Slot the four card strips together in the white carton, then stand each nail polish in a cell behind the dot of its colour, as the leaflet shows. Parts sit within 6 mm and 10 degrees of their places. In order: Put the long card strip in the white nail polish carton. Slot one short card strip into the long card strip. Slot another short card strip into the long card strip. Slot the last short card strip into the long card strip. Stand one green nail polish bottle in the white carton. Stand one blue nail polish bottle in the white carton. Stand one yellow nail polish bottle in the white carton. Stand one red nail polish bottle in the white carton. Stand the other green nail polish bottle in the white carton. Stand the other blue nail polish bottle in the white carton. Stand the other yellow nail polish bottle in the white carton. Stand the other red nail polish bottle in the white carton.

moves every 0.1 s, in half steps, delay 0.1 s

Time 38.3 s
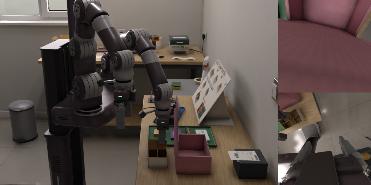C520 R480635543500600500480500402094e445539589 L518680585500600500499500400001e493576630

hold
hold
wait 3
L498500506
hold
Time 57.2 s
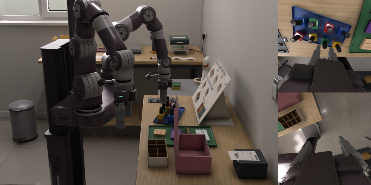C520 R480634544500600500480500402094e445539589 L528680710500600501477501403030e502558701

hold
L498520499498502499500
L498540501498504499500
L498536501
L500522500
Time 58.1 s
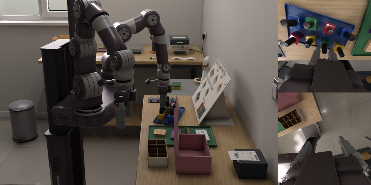C520 R480634544500600500480500402094e445539589 L528687710500600500476500403030e507564703

hold
hold
hold
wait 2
L498470499
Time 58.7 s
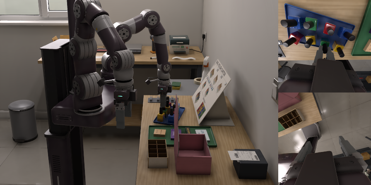C520 R480634544500600500480500402094e445539589 L528687710500600500476500403015e507564703

L498438499
L498412499
L498400493
L495418461499498502500
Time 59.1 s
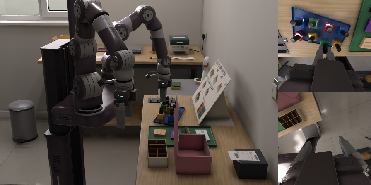C520 R480634544500600500480500402094e445539589 L528676710501600500476500403015e499556701

L492450425499496502500
L493474400500496500500
L492486390498494499500
L489490387498494501500
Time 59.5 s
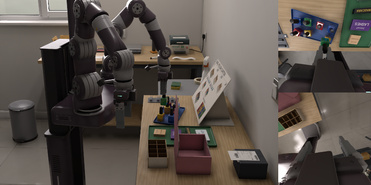C520 R480634544500600500480500402094e445539589 L527664697500600501478501403015e490548691

L486490388498494501500
L486490388498494499500
L485490385496494499500
L485488385496494501500
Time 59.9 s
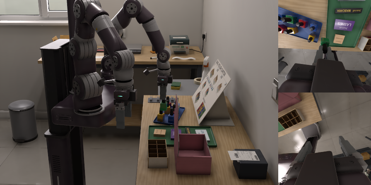C520 R480634544500600500480500402094e445539589 L525662673500600501482502402015e487547681

L484488387498494501500
L480488388498494501500
L478486388498494501500
L476484387498494501500
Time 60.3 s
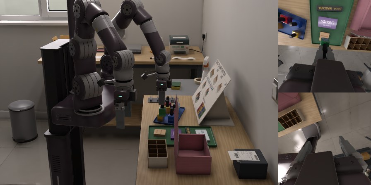C520 R480635544500600500480500402094e445539589 L522660649500600501486501401015e485548671

L474484388498494499500
L473486390498494499500
L476490389498494501500
L486502388496494501500
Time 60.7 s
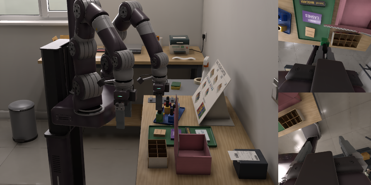C520 R480635544500600500480500402094e445539589 L517657625501600501490501400015e484549661

L497512389498494501500
L505520387498494499500
L511524391498494499500
L512524399496494499500
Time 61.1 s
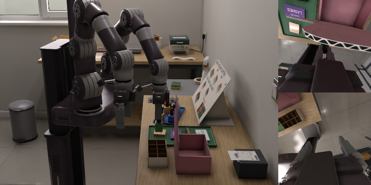C520 R480635543500600500480500402094e445539589 L515659602500600501495501400015e486557646

L510522413496494499500
L508518436
L505518454
L501526475
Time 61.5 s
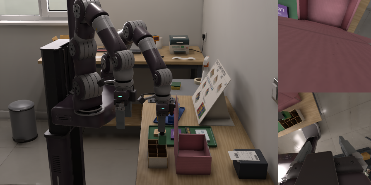C520 R480635543500600500480500402094e445539589 L518664583500600501498501400015e490568634

L500532492
L498530499
L499524502
L499514502
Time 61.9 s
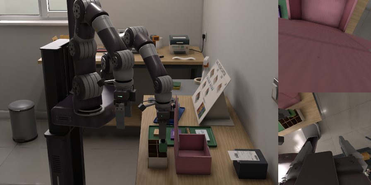C520 R480635543500600500480500402094e445539589 L518670580500600500499500400015e491573631

L497508503
L497502503
hold
hold
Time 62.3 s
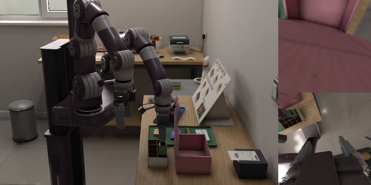C520 R480635543500600500480500402094e445539589 L518672580500600500499500400015e491575630

hold
hold
hold
L499498504
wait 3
L499506504
L499518504
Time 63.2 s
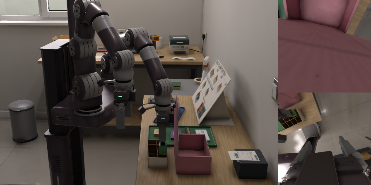C520 R480635543500600500480500402094e445539589 L518672580500600500499500400015e491574630

L499530504
L499536502498498501500
L499544502
L498546501496498501500
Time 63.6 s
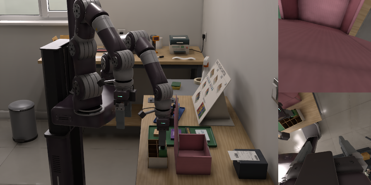C520 R480635543500600500480500402094e445539589 L518678580500600499499499400015e492578629

L498536501
L499524504
L499512502
hold
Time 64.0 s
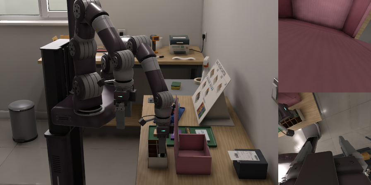C520 R480635543500600500480500402094e445539589 L518687580499600498500498400015e494583627

hold
hold
L499498502500500500514
hold
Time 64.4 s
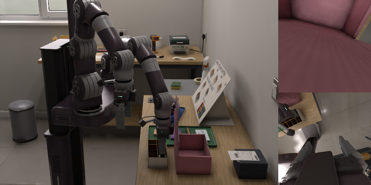C520 R480635543500600500480500402094e445539589 L518687580499600498500498400015e494583627

hold
hold
L499482504
L498456506
